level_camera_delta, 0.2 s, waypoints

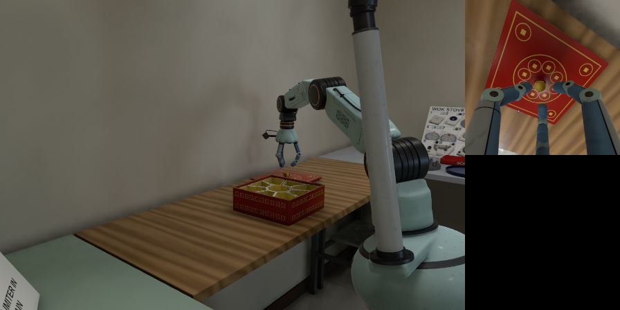R 227 371 1644, 0 100 0, 68 0 74, 41, tips 0 -28 147, 25 14 146, -24 14 146. Base. Camera 447, 0 20 98, 100 0 0

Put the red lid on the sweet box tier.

R502514494500501500500t500500500i500500500m500500500 B500500500
